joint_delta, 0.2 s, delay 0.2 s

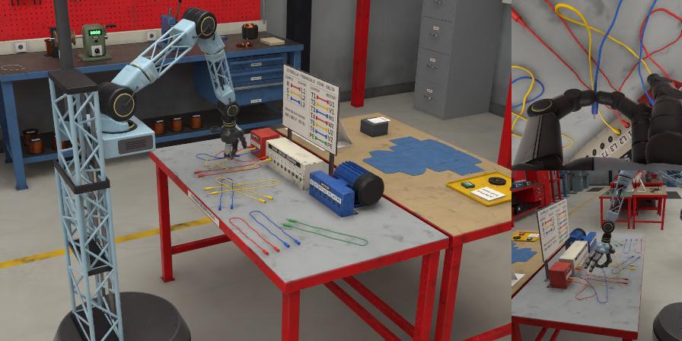R joints -14 55 7 105 15 8 -40, 708 268 82, 18 19 -97, 71 66 26, 0, tips 0 -13 158, 30 95 176, 0 7 161, -30 95 177. Torso joints 673. Camera -655 -2411 1222, 45 81 -38, 87 -49 0

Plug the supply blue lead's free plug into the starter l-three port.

R644534579438475598175501t500508495i500500500m500486491r500500500
